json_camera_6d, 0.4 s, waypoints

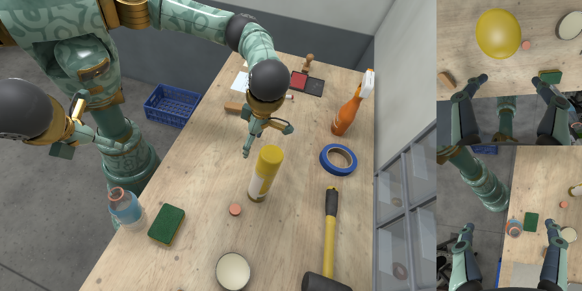R -216 -3 436, 4 21 98, 98 17 -8, 83, tips 0 -50 96, 0 49 97. L 77 -4 530, -4 59 81, -51 68 -52, 54, tips 0 34 97, 0 -31 97. Camera 662, 4 -59 -81
{"right": {"position": [-0.216, -0.003, 0.436], "rotation": [0.184, -0.962, 0.200, 0.982, 0.171, -0.081], "gripper": 0.083, "thumb": [0.000, -0.050, 0.096], "index": [0.000, 0.049, 0.097]}, "left": {"position": [0.077, -0.004, 0.530], "rotation": [0.859, 0.430, -0.277, -0.510, 0.682, -0.523], "gripper": 0.054, "thumb": [0.000, 0.034, 0.097], "index": [0.000, -0.031, 0.097]}}

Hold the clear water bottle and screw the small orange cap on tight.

{"right": {"position": [-0.231, 0.017, 0.456], "rotation": [0.458, -0.871, -0.176, 0.810, 0.491, -0.321], "gripper": 0.083, "thumb": [0.000, -0.049, 0.096], "index": [0.000, 0.049, 0.097]}, "left": {"position": [0.058, 0.085, 0.583], "rotation": [0.921, 0.335, -0.199, -0.388, 0.736, -0.555], "gripper": 0.045, "thumb": [0.000, 0.028, 0.096], "index": [0.000, -0.021, 0.096]}}
